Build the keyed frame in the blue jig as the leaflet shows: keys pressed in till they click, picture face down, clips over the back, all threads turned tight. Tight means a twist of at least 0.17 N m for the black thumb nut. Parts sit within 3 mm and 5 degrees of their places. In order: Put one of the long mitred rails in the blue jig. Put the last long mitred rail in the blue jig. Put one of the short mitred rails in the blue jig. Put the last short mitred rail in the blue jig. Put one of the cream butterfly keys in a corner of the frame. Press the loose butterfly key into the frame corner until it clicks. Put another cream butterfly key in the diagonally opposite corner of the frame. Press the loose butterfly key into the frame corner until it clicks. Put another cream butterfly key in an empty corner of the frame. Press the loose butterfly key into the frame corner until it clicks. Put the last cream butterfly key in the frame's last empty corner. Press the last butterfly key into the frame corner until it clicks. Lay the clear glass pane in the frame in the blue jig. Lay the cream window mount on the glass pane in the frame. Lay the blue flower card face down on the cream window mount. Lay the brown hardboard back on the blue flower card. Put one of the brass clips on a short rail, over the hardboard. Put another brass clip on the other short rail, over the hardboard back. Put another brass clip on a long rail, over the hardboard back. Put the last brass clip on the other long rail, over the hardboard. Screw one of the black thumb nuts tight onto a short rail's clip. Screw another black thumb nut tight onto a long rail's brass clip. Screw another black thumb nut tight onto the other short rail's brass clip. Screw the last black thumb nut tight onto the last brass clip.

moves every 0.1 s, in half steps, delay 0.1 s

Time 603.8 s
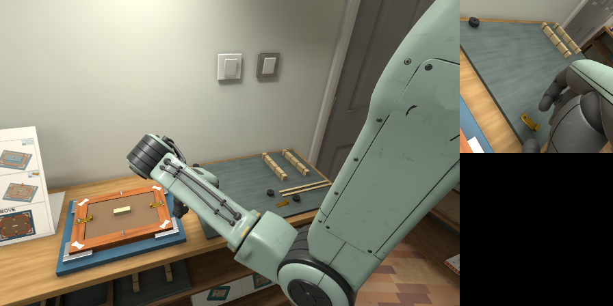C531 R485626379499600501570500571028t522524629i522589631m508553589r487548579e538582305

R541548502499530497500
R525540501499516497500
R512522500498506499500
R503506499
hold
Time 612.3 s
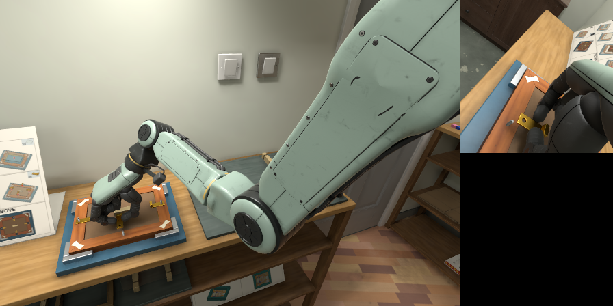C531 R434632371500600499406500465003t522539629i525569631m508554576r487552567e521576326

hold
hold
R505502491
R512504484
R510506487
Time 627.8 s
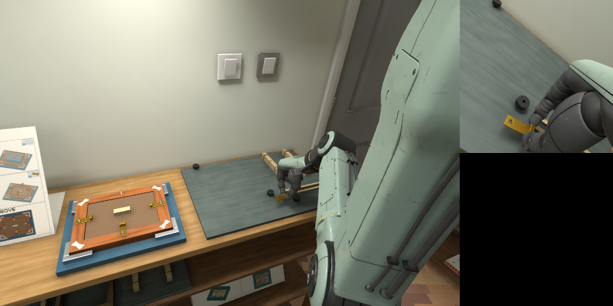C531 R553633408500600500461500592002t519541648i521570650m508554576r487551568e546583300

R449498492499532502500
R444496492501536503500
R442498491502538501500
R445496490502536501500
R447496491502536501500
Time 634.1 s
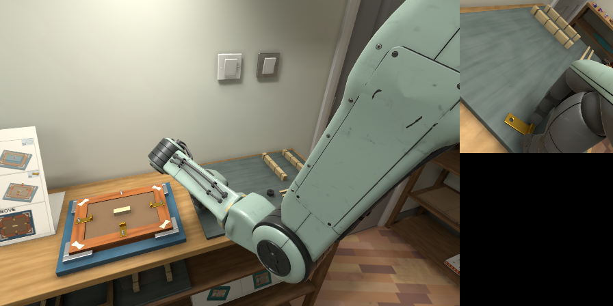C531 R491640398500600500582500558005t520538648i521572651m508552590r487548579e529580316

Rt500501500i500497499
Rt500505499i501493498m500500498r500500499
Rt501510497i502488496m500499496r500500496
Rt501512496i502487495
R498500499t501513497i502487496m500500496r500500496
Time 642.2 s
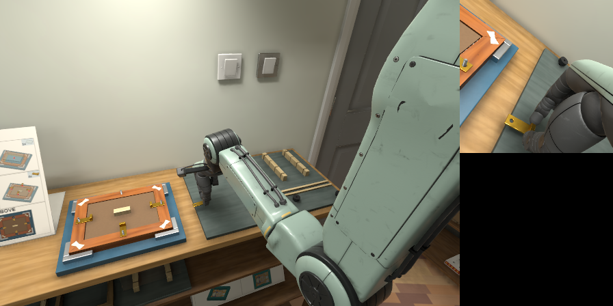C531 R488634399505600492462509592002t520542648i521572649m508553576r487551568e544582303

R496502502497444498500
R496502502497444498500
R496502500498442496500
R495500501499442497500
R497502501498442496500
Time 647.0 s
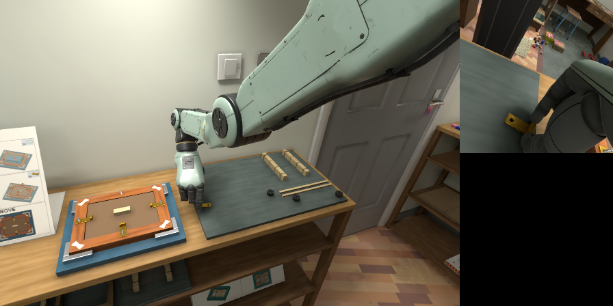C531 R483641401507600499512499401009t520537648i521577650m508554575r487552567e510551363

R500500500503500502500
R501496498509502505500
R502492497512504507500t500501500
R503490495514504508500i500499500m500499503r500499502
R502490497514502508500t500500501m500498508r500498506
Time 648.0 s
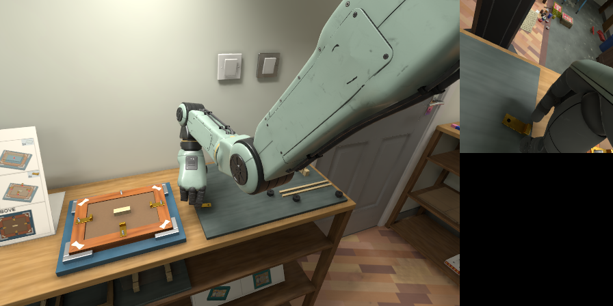C531 R483637401497598518506518402013t520534648i520579650m508552587r487549577e520566346

R501492498513504506500
R501490498514506508500i500500499
R502480497507522511500
R502468497500540512500
R503474499488550509500
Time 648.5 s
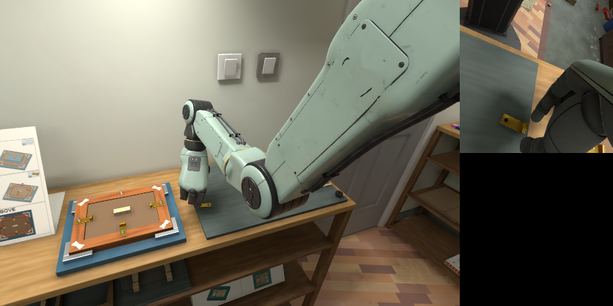C531 R483632401492595530491529405013t519534648i521579650m508552590r487549579e527572338

R502490501475552503500
R500498504468548499500
R500500504466544498500
R501500503469542497500
R502500501473540495500
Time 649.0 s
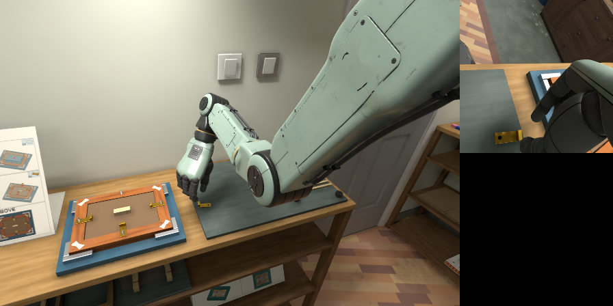C531 R484630400500600509451508413013t519534648i521579650m508552590r487549579e528569345

R503500499485544498500
R503500499496552500500
R505500496502554501500
R503500495503554502500
R503500495502556501500
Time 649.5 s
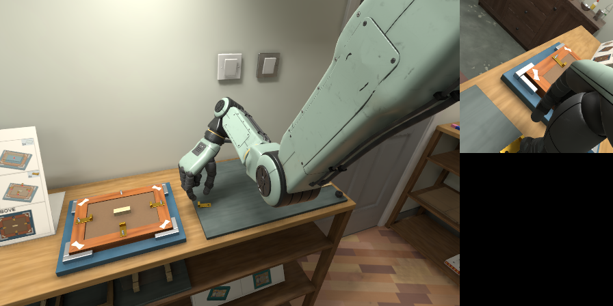C531 R485630399502600496415499447013t519534648i521579650m508552590r487549579e534573339

R503500495502556501500
R503500495502554501500
R502502497502554501500
R502502497503556499500
R503500495503556499500
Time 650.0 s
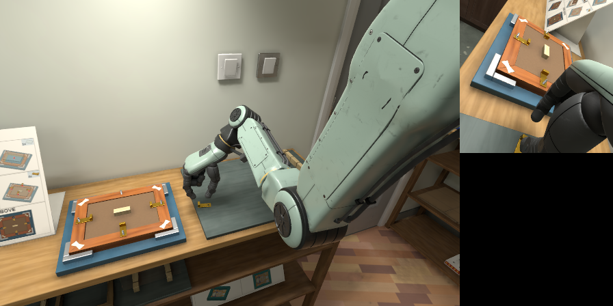C531 R485630399499600496400499492013t519534648i521579650m508552590r487549579e539578326

R503500495503554499500
R502502497503554499500
R502500497503554499500
R503500495503556499500
R503500495503556499500
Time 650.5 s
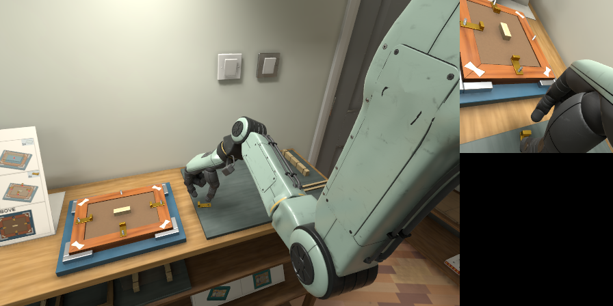C531 R486630398499600498410500544013t519534648i521579650m508552590r487549579e543581309

R502500497503554499500
R502500497501554498500
R500500496500554500500
R500502496500552500500
R502500497501552498500
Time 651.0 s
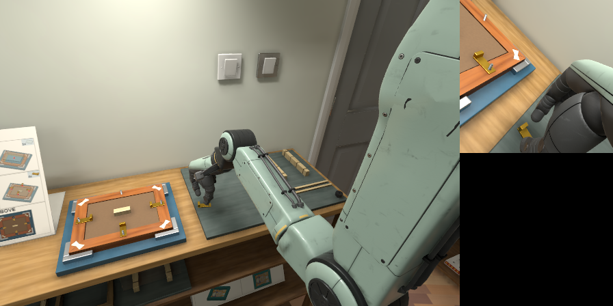C531 R487630397499600499444500583013t519534648i521579650m508552590r487549579e547582298

R501500498501548498500
R501500498501544498500
R501500498501530498500
hold
hold
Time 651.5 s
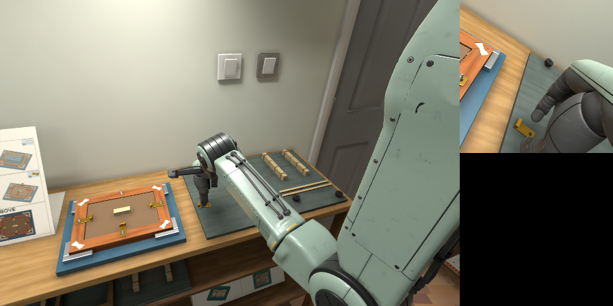C531 R487630396500600501482499598013t519534648i521579650m508552590r487549579e548582298

R491510515500502500500
R482522526500504500500
R483532525500504500500
R489538514
R496534507
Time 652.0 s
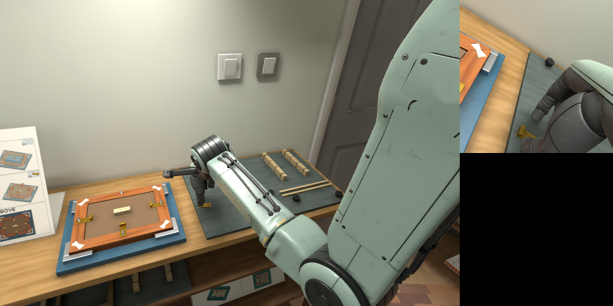C531 R485634400500600500485500599013t519533648i521579650m508552590r487549579e545582302

R500528500500500500500
R500516500
R500506500
hold
hold
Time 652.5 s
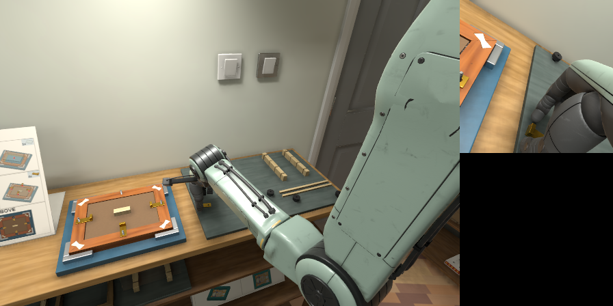C531 R484640401500600500485500599013t519533648i521579650m508552590r487549579e544582303

Rt500505499i500496499m500500498r500500499
Rt501510498i501491498m500499496r500500496
Rt501511497i501490497
Rt501508498i501492498m500500496r500500496
Rt500506499m500500496r500500497
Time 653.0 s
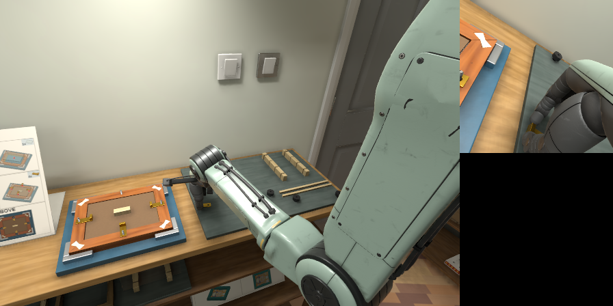C531 R484641401500600500485500599002t520541647i521572648m508551586r487549576e544582303

Rm500500496r500500497
R500492500t501507499i501494499m500500496r500501497
R500476500t501508498i501493498m500500496r500501497
R500466500i501492498m500500496r500501497
R500466500t501508498m500501497r500501497
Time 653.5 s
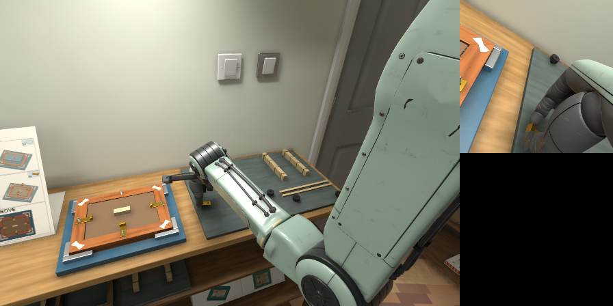C531 R484637401500600500486500599001t520541647i521572649m508552579r487550571e544582303

R500476500m500501498
R500488500i501491498m500501498r500501498
Rt501509498m500501498
hold
hold
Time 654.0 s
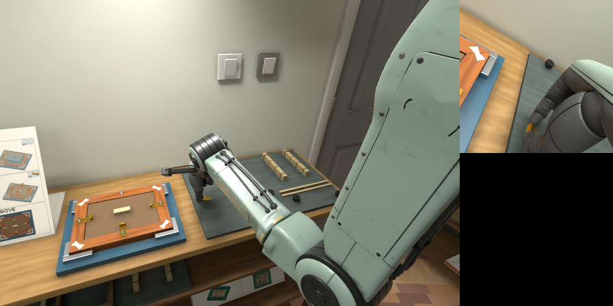C531 R484633401500600500485500599002t520541648i521572649m508554575r487551567e544582303

R501502498500482500500t501510497i502490497
R502504497500464500500
R505506496501454498500
R506506494501448498500
R506506494501446498500
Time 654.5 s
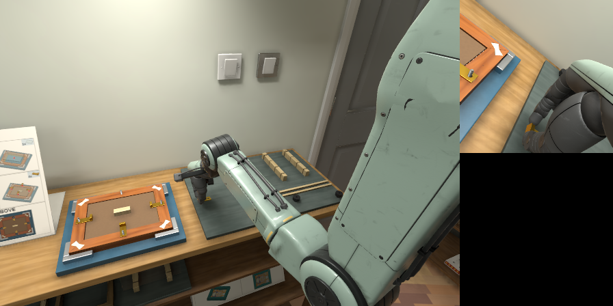C531 R485634400501600501459500591002t520542648i522572649m508554575r487551567e545582301

R505506496503446499500
R505506496503446499500
R506506494501446498500
R506506494501446498500
R506508494501448498500
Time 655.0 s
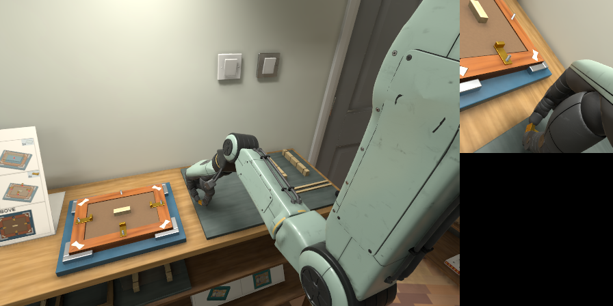C531 R486636399501600503419499559002t520542648i522572649m508554575r487551567e545582303

R505512496503454499500
R504516498502464501500
R501518498500480500500
R500516500
R501512498
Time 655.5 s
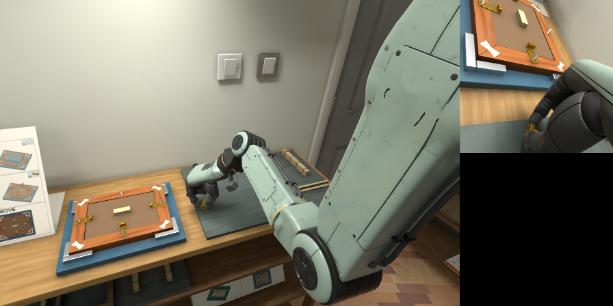C531 R487640398500600505405499530002t520542648i522572649m508554575r487551567e543581309

hold
hold
Rt501505499i500495499
Rt501500500i500499500
Rt500499500i500501500
hold
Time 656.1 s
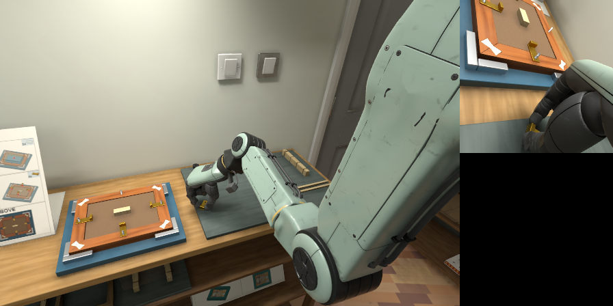C531 R487640398500600505405499531003t520540648i522572650m508554575r487551567e543581309

Rt500499500i500501500
R500502500i500501500
Rt500496500i500504500
Rt500495500i499505500
Rt500495500i499505500
hold
R500490500
R500468500
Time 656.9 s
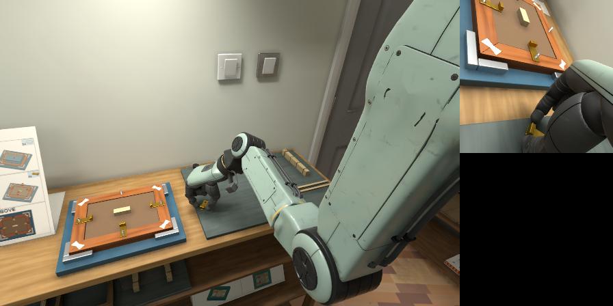C531 R487640398501600505405499531012t519535648i521578649m508554575r487551567e543581309

R500452500498510499500i500499500m500499505r500498504
R498454499496528500500i500500501m500499507r500497507
R496468500493542503500t500499501m500500507r500497508
R496484500492550502500m500500504r500499507
R495498497492552502500m500500503r500500505
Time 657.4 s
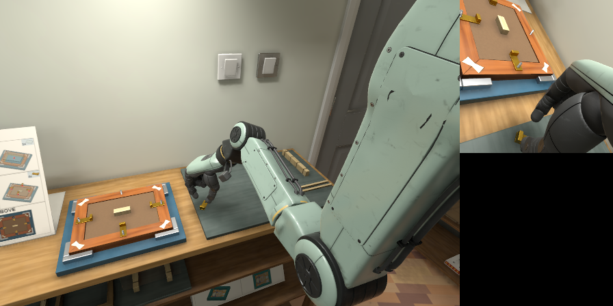C531 R486631398501600502412500548013t519534648i521579650m508553582r487548574e544581306

R495502497492554505500m500500503
R497502498492554505500r500500502
R497500498494554506500m500500503
R497500498496554507500
R498502496494554506500m500500503
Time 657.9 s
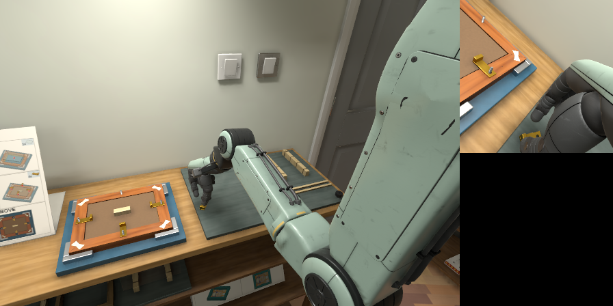C531 R485631397496600495447502585013t519533649i521579650m508552586r487548580e546582300

R498502496495554509500i499500500
R497500498496554510500
R498500496498554508500
R496500495498556508500
R496502495498556508500
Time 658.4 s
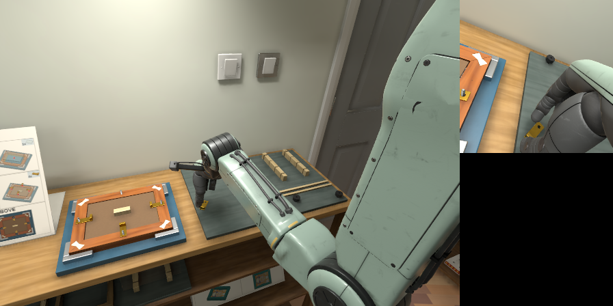C531 R484631396485599495495504600013t519533649i520579651m508552589r487548580e547582298

R496502495499554509500
R496502495499554509500
R497502493499554509500
R497502493502554508500
R494502494502554508500
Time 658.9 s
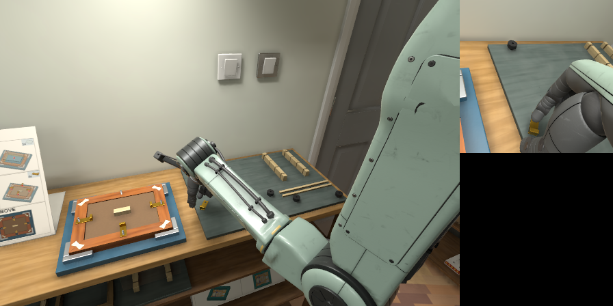C531 R483631395477597505545507589013t519533649i520579651m508552589r487548580e545582301

R494502494502554508500
R494502494503556507500
R494502494506556506500
R494502494506554506500
R495502492506554506500
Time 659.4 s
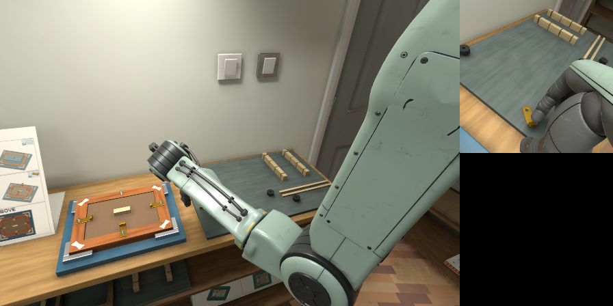C531 R482632393477594523586509550013t519533649i520579651m508552589r487548580e536581308

R493502493506554506500
R491502495506554506500
R491502495507554504500
R491500495506552501500
R493500496506546501500
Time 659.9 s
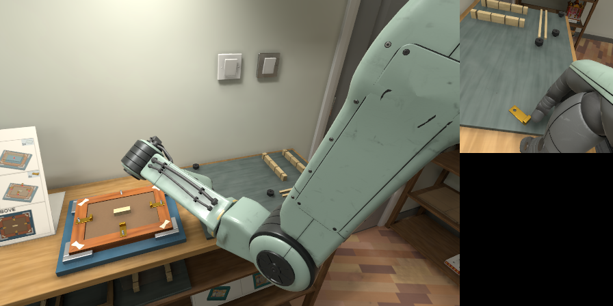C531 R480632392487591538599512506013t519533649i520579651m508552589r487548580e527579314

R497500498503534502500
hold
R500500500
hold
hold
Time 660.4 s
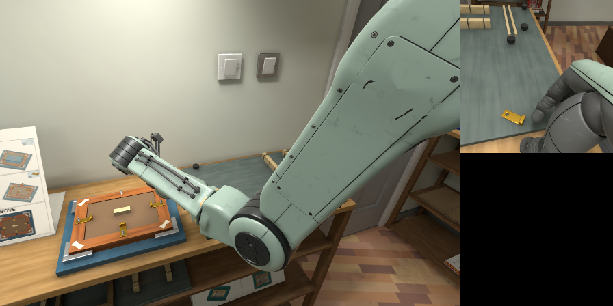C531 R480632392496590543598513482013t519533649i520579651m508552589r487548580e520576319

R516506505498502496500
R529512511495504492500
R527522517493506489500
R521530520492508486500
R512534519493508489500
